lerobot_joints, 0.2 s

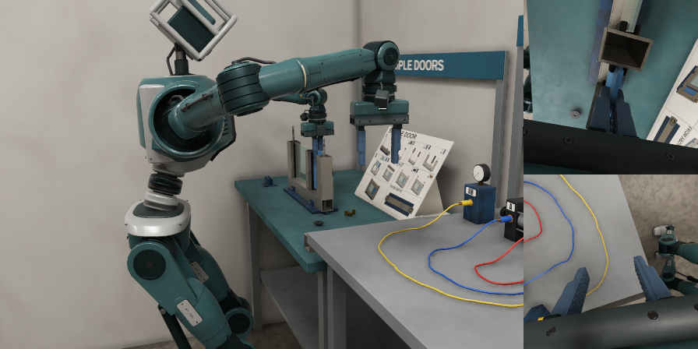R joints 125 64 -114 89 -75 98 -67, 459 -400 332, 0 0 -100, -100 0 0, 59. L joints 104 63 -110 98 -85 82 -46, 463 353 198, 0 1 -100, 98 18 0, 4. Torso joints 398. Base. Camera 152 -1419 546, 6 97 -22, 100 -7 -4
{"right_j1.pos": 124.9, "right_j2.pos": 63.9, "right_j3.pos": -114.1, "right_j4.pos": 89.3, "right_j5.pos": -75.4, "right_j6.pos": 98.1, "right_j7.pos": -66.5, "right_grip.pos": 53, "left_j1.pos": 104.3, "left_j2.pos": 63.3, "left_j3.pos": -109.9, "left_j4.pos": 97.8, "left_j5.pos": -84.8, "left_j6.pos": 82.4, "left_j7.pos": -46.5, "left_grip.pos": 4, "t1.pos": 398.0, "forward.pos": 0.0, "left.pos": 0.0, "turn_left.pos": 0.0}

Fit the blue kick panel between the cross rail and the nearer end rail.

{"right_j1.pos": 124.9, "right_j2.pos": 63.9, "right_j3.pos": -114.1, "right_j4.pos": 89.3, "right_j5.pos": -75.4, "right_j6.pos": 98.1, "right_j7.pos": -66.5, "right_grip.pos": 54, "left_j1.pos": 103.5, "left_j2.pos": 63.2, "left_j3.pos": -110.1, "left_j4.pos": 97.8, "left_j5.pos": -85.3, "left_j6.pos": 81.5, "left_j7.pos": -46.5, "left_grip.pos": 0, "t1.pos": 398.0, "forward.pos": 0.0, "left.pos": 0.0, "turn_left.pos": 0.0}
